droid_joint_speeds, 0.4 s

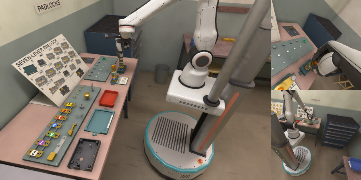R joints -14 6 120 -65 59 85, 575 -3 946, 1 -3 -100, 57 -82 3, 19, tips 23 46 177, 33 85 178, 8 86 178, -15 60 80, -31 59 73. Torso joints 476. Base. Camera 148 850 1443, 26 -72 -65, -93 -36 3

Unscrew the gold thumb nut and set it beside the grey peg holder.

[0.36, -0.30, 0.34, 0.50, -1.21, -1.05, 0.97, -0.003, 0.002, -0.001, 0.000, 0.000, 0.000, 0.000, 0.000, 0.000, 0.000, 0.000, 0.000, 0.000, 0.000, 0.000, 0.000, 0.000, 0.000, 0.000]
